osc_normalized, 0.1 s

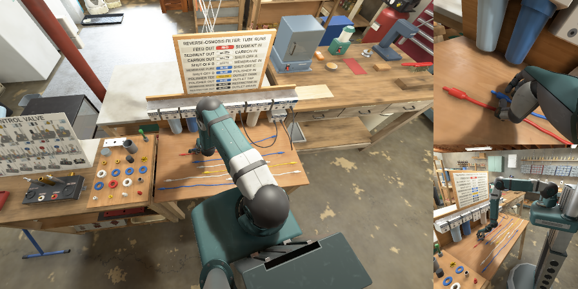R 585 107 4, 10 34 -94, 96 -29 0, 10, tips 18 29 107, 18 63 108, 6 44 74. Base. Head -18 58. Camera 5 152 980, 50 -16 -85, -31 -95 0

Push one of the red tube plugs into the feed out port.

[0.001, -0.003, -0.008, 0.000, 0.000, 0.000, 0.79, 0.000, 0.000, 0.000, -0.001, -0.010, 0.001, 0.000, 0.000, 0.000, 0.000, 0.000, 0.000, 0.000, 0.000]
